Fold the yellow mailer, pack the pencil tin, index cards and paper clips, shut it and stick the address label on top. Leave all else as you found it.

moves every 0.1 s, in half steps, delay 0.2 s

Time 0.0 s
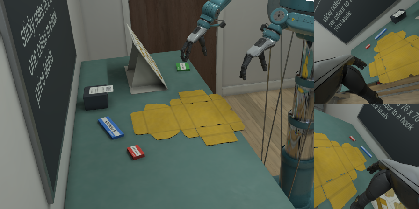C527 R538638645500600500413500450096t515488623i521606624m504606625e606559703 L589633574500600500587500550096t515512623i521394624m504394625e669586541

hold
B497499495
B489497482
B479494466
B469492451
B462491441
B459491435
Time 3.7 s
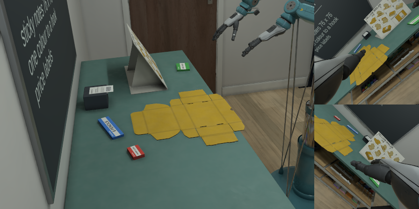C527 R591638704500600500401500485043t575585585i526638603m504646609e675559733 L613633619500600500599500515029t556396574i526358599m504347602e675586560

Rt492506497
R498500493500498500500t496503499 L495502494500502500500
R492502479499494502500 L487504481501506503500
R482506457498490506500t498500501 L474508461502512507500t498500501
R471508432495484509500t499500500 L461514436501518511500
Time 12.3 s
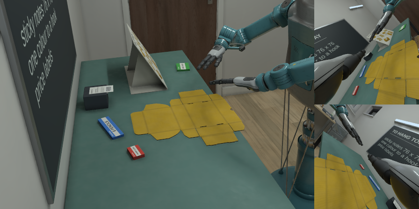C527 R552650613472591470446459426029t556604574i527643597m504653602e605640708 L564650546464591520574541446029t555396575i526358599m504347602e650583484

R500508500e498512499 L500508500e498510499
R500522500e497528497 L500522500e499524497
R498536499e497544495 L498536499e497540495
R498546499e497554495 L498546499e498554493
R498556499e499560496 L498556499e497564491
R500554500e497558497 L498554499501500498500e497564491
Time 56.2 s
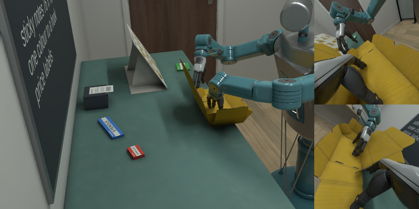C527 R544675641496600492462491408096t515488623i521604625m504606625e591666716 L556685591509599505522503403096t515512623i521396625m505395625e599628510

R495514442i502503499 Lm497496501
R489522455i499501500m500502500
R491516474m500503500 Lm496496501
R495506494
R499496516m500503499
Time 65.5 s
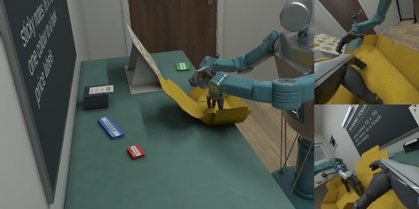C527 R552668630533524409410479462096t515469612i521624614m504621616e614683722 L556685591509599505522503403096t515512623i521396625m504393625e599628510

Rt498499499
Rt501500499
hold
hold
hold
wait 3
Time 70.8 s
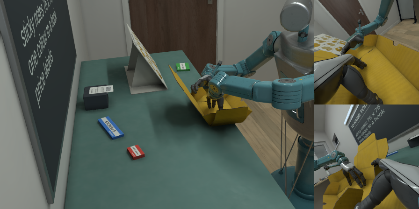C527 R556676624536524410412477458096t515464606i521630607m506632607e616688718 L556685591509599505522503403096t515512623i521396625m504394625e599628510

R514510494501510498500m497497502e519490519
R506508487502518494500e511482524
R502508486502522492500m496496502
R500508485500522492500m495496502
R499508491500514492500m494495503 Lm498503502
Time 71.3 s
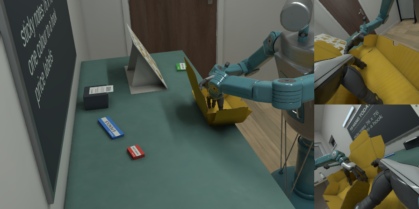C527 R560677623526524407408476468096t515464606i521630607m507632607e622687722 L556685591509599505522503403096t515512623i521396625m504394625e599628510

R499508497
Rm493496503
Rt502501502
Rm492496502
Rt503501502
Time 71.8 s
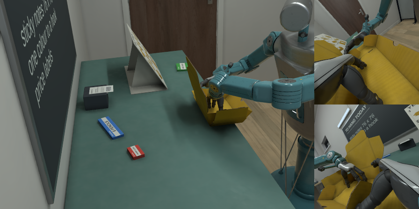C527 R560676622519525405406477475096t514463605i521630607m507631608e622684725 L556685591509599505522503403096t515512623i521396625m504394625e599628510

Rt502500501m498500500 Lm499502501
Rt502504504i500495505m498498502
Rt500511510i500489510m498495506
Rt500519514i500478515m497484513
Rt496522514i500481512m497479514
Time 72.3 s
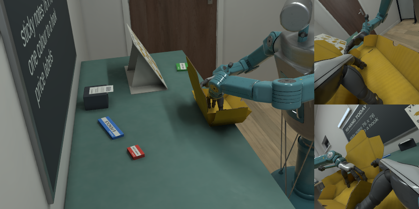C527 R560677622520525405406477475096t514464607i521628610m507631608e622684725 L556685591509599505522503403096t515512623i521396625m504394625e599628510

Rt501518510m497483511 Lm500501502
Rt501516508i500494503m497488507
Rt503515506m496487506
Rt503516506m495485506
Rt505515505m494485504
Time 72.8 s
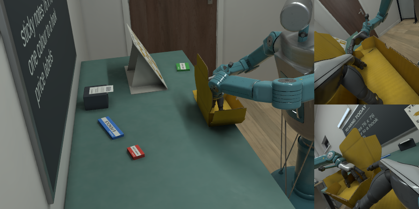C527 R561676622519524405406477475096t512479619i521607624m510615622e622683725 L555685591508600505523503403096t515512623i521396625m503394625e599628510

Rt505513504m493487503 Lm501501501
Rt504511504 Lm501501501
Rm492491502
hold
Rm492492501
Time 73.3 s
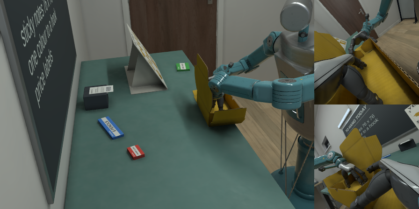C527 R561676621519524405406476475096t516489624i522605624m509605626e622684725 L555685591508600505523503403096t515512623i521396625m503394625e599628510

Rt502507502m491493501
Rm491493501
Rt502506502m491494501 Lm501501502
Rm490494501
Rt501505502m490494501 Lm502501502
Rm490494501
hold
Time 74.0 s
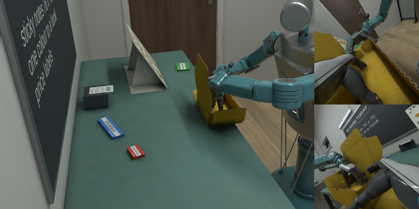C527 R561676621519525405406475475096t516489624i521605624m506605626e622684725 L555685591508600505523503403096t515512623i521396625m504394625e599628510

Rt502506502m490494500
Rm491495500
Rm491495500
Rt501505501
hold
Rt500503501 Lm501501501
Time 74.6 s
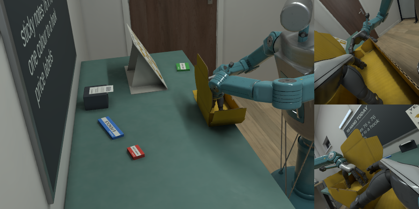C527 R561675621519525405407475475096t516490624i521605624m504605625e622684725 L555685591508600505523503403096t515512623i521396625m504393626e599627510

Rm491496501
Rt500502501
Rt500502501
Lt500498501i500501500
R496524501m491495500 Lt500487502i500506501m500507501
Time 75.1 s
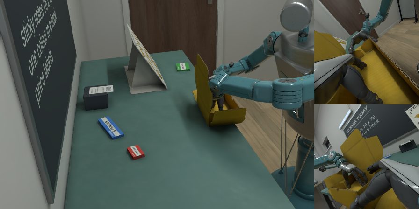C527 R561675621519525405407475475096t516489623i521605624m504606625e622684725 L555685591508600505523503403096t515512623i521396625m504393625e599628510

R496532501 Lt500482502i500511500m500512500
R495534503t500502500 L504508499
R493532502t499502500 L503486499t500486501m501514501
L499456497494502500500t500487500i500506499m501514501
Rt497501500 L494424500494504506500t500487500i500511500m500513500
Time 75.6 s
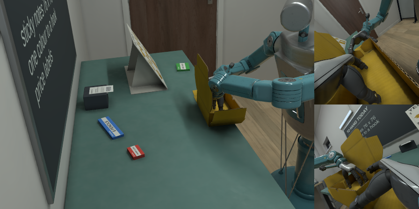C527 R561676621518525405407473475096t517489623i521605624m506608625e623685724 L556684591510599503523501403079t515497625i521408626m504399625e599626511

L493410502493504510500t500486500i500513500m500512500
Rt497502500m488493501 L493408502492504512500t500488500i500512500m500512500
Rt497503501 L499426489498504512500t500491500i500512500m500512500
L506450473510502507500t500492500i500512500m500512500
Rt497504501m487493501 L513462450524500505500t500498500i500505500m500512500
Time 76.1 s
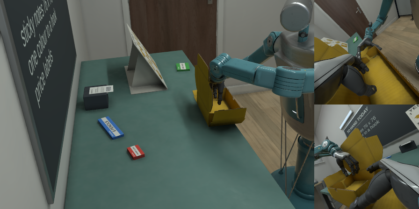C527 R561676621518525405407473476096t516488623i521605624m506607625e623685724 L555664590501600497520497402043t515479625i521423625m504420625e601614511

Rt497505501m487492502 L523458432532500506500t500497500i500505500m500505500
Rt497506501 L529452421537500507500t500501500i501500500
Rm486492501 L530454417540500506500t501488497i500508498m500502499
Rt498506501m486491501 L532470416540498506500t500499500i500501500m500502500
Rt498506501 L535494414538496505500t501492498i500505499m500503499
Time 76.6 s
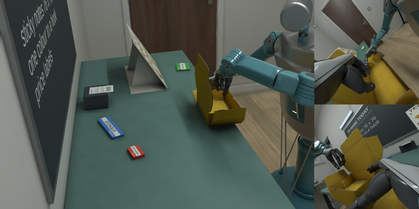C527 R561676621518525405407473475096t515488623i521605624m506608625e623685724 L561653578495598519519519404028t515474625i521432625m504431625e614620495

Rt498506501m486491501 L535514414537494507500t500504501i500498501m500501500
Rm486490501 L537526415537494507500
Rt499502500 L536538419537494507500
L531548426537494507500
L520568441537494507500
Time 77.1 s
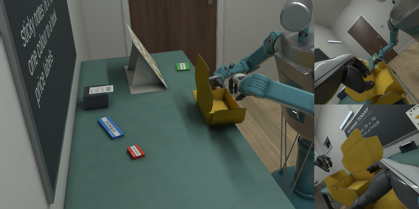C527 R561676621518525405407472475096t515492623i521605624m505607625e623685724 L570650557486585551520553417021t515470624i521435625m504434625e640634479

L510594461537498509500
L501598477531500509500
Rm487490501 L498582487523500507500
L498552493513500504500
Rt499502501 L496524499506500502500
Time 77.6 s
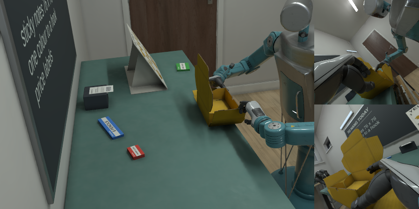C527 R561676621518525405407472476096t515491623i521605624m504607625e623685724 L576670544478561576517579441023t515472624i521434625m504434625e653644477

Rt500503501 L496506501
Rm487490500
hold
Rt499503500
Rm487492501
L494502500
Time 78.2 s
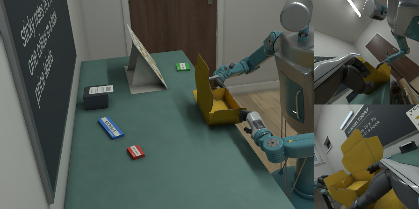C527 R561676621518525405407472476096t515491623i521605624m504605625e623685724 L576674543477557579516582445023t515472624i521434625m504434625e652645478

L493504502
Le494494500
hold
hold
hold
Rt500503501m486492501
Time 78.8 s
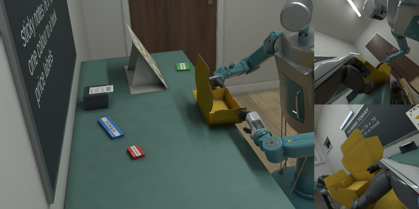C527 R561676621517525405407472476096t515491623i521605624m504606625e623685724 L575674543477557579515582445023t515472624i521434625m504434625e651645478

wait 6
Rm487491501
Rt499503501
Rm487490501
L495502509501502498500
L494504525
L492504539501506498500
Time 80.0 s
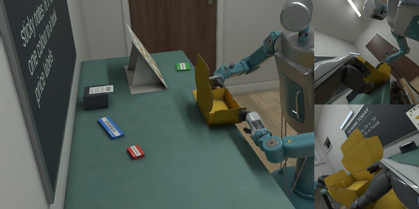C527 R561676621518525405407472476096t516490623i521605624m504607625e623685724 L575674543477557579516582445023t515472624i521434625m504434625e651645478

L490500547501508498500
Rt499503500 L488492551500508500500
L488486551500508500500
L488484551500510500500
L487486555500512500500
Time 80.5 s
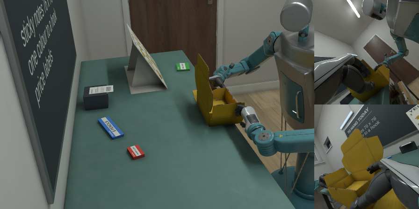C527 R561676621518525405407472475096t515490623i521605624m504606625e623685724 L574673555482557580513582444023t515472624i521434625m504434625e646647479

L488492553500510500500
Rm487491500 L488500546i500498500
L492508533494502498500
L493518523482500497500i500494502
L495524515472500496500m500499501
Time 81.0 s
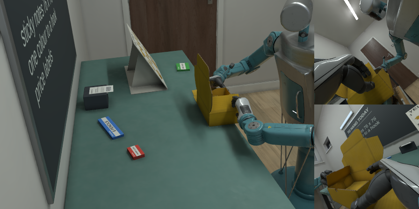C527 R561676621517525405407472476096t515491623i521605624m504606625e623685724 L572671567488557581509582443022t515472624i521437624m504434625e638649482

L496530513466500494500i500495502
L495532511463500493500
Rt500502501m488491502 L494534513461500492500
L495528511459500491500m500505500
L495524509459498491500i500504499m500506500
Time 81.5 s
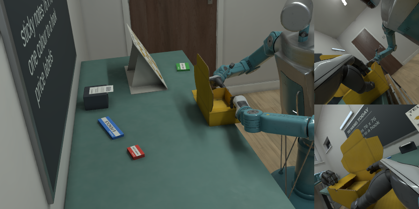C527 R561676621517525405407472476096t515491623i521605624m504606625e623685724 L572675570491576564511565425029t515472624i521429627m504429626e634644482

L496520507458498493500i500505499m500507499e471444512
Rt500503500 L496518505458500493500i500505499m500507499
L496514505458500493500i500505499m500507498
L496514507461500492500
L496512507463500493500
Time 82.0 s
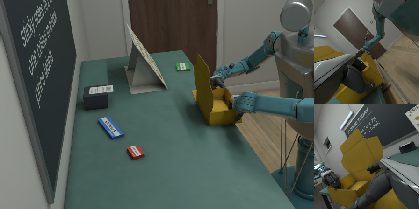C527 R561676621517525405407472476096t516490623i521605624m504607625e623685724 L572680571495594533514533407025t515472624i521433626m504433626e627631485

L494512505466500494500
L495508503476500497500
L496506501m501501499
Li500499500
Rm489490501
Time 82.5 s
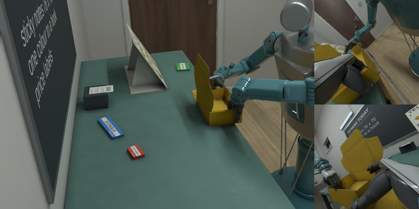C527 R561676621517525405407472476096t516491622i521605624m504607625e623685724 L572682572500600506515506401022t515472624i521435625m504436625e618619492

Rt499502501 Li500499500m500500499
Lm499500500
Rm489490501
Lm500500501
hold
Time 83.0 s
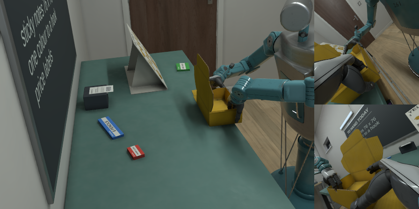C527 R560676621517525405407472476096t516490623i521605624m504606625e623685724 L572682572499600506515506401023t515472624i521434625m504434625e618618493

hold
hold
hold
hold
Rm489491501
hold
hold
Rt499503500 Lm499501500
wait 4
Rm489492502 Lm501501499
hold
L496504501t500496500
Rm489490501 L494506505498498499500t500495500i500499500m500500501
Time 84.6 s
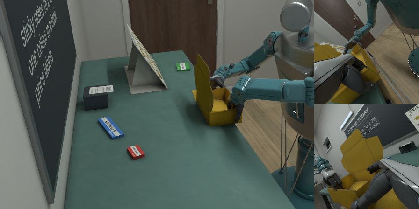C527 R561676621517525405407472476096t516491622i521605624m504607625e623685724 L572682572499600506515506401024t515472624i521434625m504434625e618619493

L492506504m500499500
L496504501500498500500t500499500i500501500m500501500
L497502497t501487496i500509498m500505498
L497502495t502476491i499516495m500509497
L496500492t503470487i499519493m500511496
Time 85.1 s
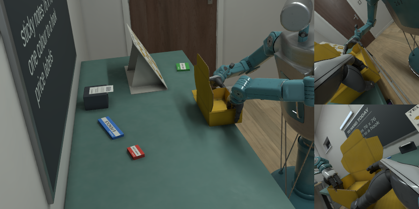C527 R561676621517525405407472476096t516491622i521605624m504607625e623685724 L572682572499600506516506401022t515470625i521433625m504433625e618618493

L497498495m500507497
L496498501t502477490i500511496m500504499
L496502501498500499500m500504499
L495504503496500499500i499513495m500505498
L495506503t502477490i499514495m500507498
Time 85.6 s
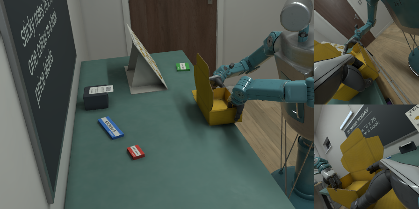C527 R560676621517525405407472476096t516491622i521605624m504607625e623685725 L572682570499600505516505401004t516461622i521442623m504441623e619618492

Rm490490501 L495506503
Rt498502501
hold
hold
Rm489491501 Lm501507497
hold
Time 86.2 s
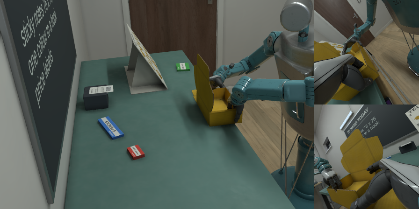C527 R560676621517525405407472476096t515489623i521605624m504606625e623685724 L572683570500600504516504401004t516461623i521442624m504441624e618618493

R498528499t499509503i500494501m494492501
R501514503t500507502i500488501m498490500
R506494506t500506502i500486501m499487501
R508462509502498488500t501504501i500488500m499487501
R510434509504496495500i500489500m499488500
R504442501512488502500i500489500m500489500
R497466491519480508500i500489500m500488500 Lt501477489m500508496
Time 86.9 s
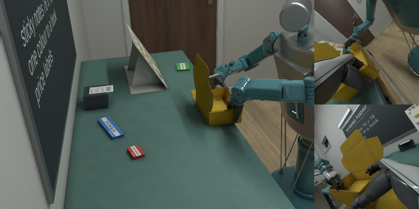C527 R562673622519525405406477475083t515494624i521590626m504594626e622680728 L571683570500600504516504401004t516461623i521442624m505442624e618618493

R491480487524476511500i500488500m500488500
R492482485525476514500i500488500m500488500
R492482485524478516500i500492500m500487500
R494482486522476515500i500494500m500493500
R494482486525476514500m500494500
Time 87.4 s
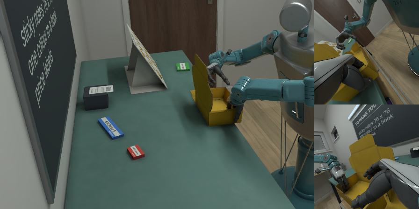C527 R562664621531543415413476456065t516495624i521573626m504577626e610674727 L571683571500600504516504401004t516461623i521442624m504442623e618618493

R492482485525476514500t500507501i500495499m500498499
R493482483525478514500t500521502i499488497m500495498
R495484484523478513500t500504500i499500500m500498500
R496490484519482514500t500504499i500503501
R495496482516484515500t500502498m500501501
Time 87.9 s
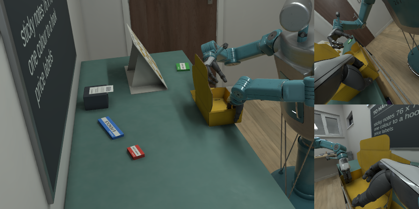C527 R561659618541564435428478434048t515502626i521563625m504567625e595669718 L571683571500600504516504401004t516461623i521442624m504442623e618618493

R497498476517484520500t500506499
R497498470518480522500t500510500 Lt501477490m501509495
R497498470520480523500t500513500
R497500470520480523500t500515500
R497500470522480524500t500506499i500498499m500499499
